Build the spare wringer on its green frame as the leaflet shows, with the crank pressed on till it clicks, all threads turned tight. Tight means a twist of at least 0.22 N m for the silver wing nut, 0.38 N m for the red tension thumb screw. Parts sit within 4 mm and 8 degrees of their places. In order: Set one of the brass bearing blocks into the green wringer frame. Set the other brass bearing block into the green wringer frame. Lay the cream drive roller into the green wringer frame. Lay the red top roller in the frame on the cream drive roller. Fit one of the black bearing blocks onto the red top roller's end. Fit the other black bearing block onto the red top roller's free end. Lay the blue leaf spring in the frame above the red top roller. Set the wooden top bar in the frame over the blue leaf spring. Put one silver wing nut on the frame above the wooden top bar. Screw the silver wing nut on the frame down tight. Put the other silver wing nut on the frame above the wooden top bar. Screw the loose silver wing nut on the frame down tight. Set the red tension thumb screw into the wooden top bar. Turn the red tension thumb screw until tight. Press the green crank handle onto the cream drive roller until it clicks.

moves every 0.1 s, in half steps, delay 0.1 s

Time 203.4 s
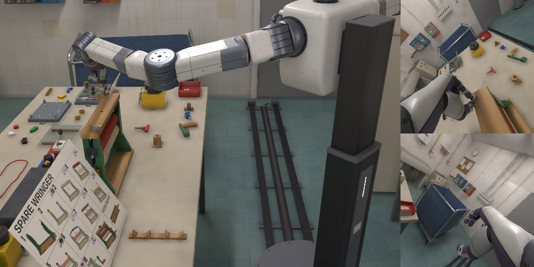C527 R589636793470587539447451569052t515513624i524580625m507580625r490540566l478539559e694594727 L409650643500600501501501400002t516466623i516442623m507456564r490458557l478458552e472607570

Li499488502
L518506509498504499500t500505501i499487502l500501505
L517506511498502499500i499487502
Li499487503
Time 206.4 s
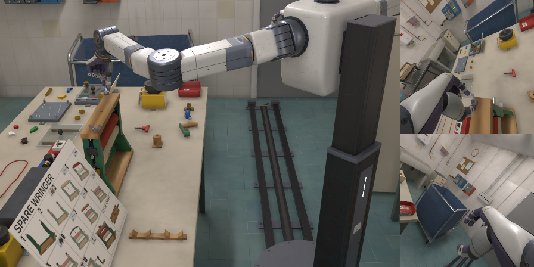C527 R590635793470587539447450569052t515513624i524580625m507580625r490540566l478539559e694594727 L411645644500600500554500416013t515474625i515433625m507457574r490460566l478461559e474604559

L500502500499470497500
L498502499500466500500
L498504499500464500500
L499504497500464500500
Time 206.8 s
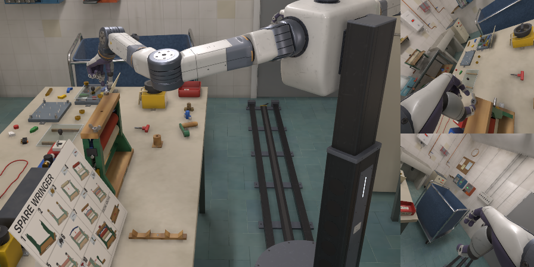C527 R590635793470587539447450569052t515513624i524580625m507580625r490540566l478539559e694594727 L411646644500600500571500429013t515474625i515433625m507457574r490460566l478461559e474603559

L500510500500472500500e500496500
L500516500500482500500
L500520500500492500500
L500522500500500500500
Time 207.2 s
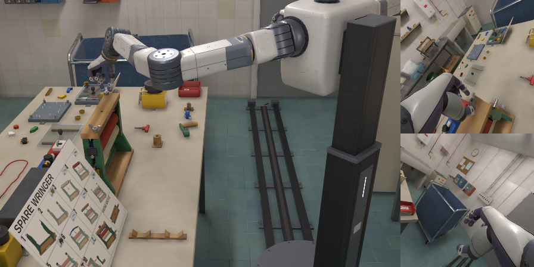C527 R590635793470587539447450569052t515513624i524580625m507580625r490540566l478539559e694594727 L411648644501600500582500443013t515474625i515433625m507457574r490460566l478461559e474603559

L500516500500520500500
L500506500500538500500
L498500499500548500500
L498498499500550500500
